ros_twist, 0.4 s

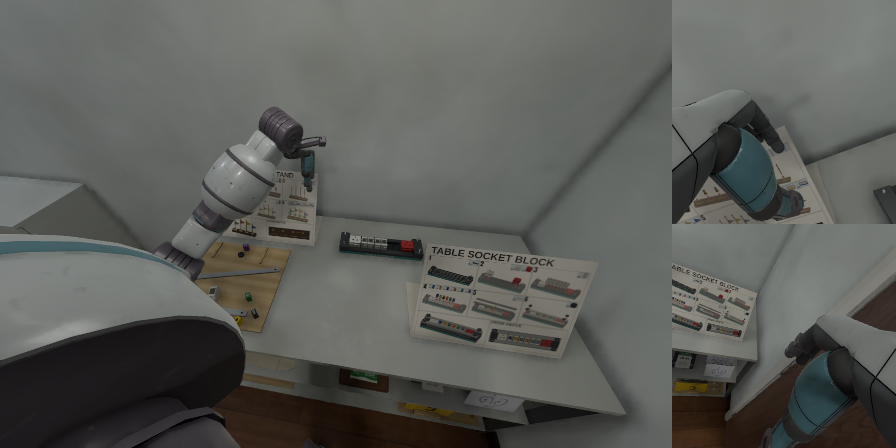R 151 -499 588, 0 0 -100, 100 0 0, 119, tips 21 -14 152, 30 130 154, 6 130 154. L 631 500 291, 5 -8 -100, -84 -54 0, 37, tips 21 -18 153, 21 -97 155, 9 -55 93. Base. Head 34 44. Camera 124 46 731, 59 40 -70, 56 -83 0

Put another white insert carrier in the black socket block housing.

right_twist: {linear: {x: 0.000, y: 0.000, z: 0.000}, angular: {x: 0.00, y: 0.00, z: 0.00}}
right_gripper: {position: 0.119}
right_thumb: {thumb_x: 0.000, thumb_y: 0.000, thumb_z: 0.000}
right_index: {index_x: 0.000, index_y: 0.000, index_z: 0.000}
right_middle: {middle_x: 0.000, middle_y: 0.000, middle_z: 0.000}
left_twist: {linear: {x: -0.186, y: 0.168, z: -0.096}, angular: {x: -0.08, y: -0.07, z: 0.09}}
left_gripper: {position: 0.037}
left_thumb: {thumb_x: 0.000, thumb_y: 0.000, thumb_z: 0.000}
left_index: {index_x: 0.000, index_y: 0.000, index_z: 0.000}
left_middle: {middle_x: 0.000, middle_y: 0.000, middle_z: 0.000}
cmd_vel: {linear: {x: 0.000, y: 0.000}, angular: {z: 0.000}}
head: {pan: 0.00, tilt: 0.00}
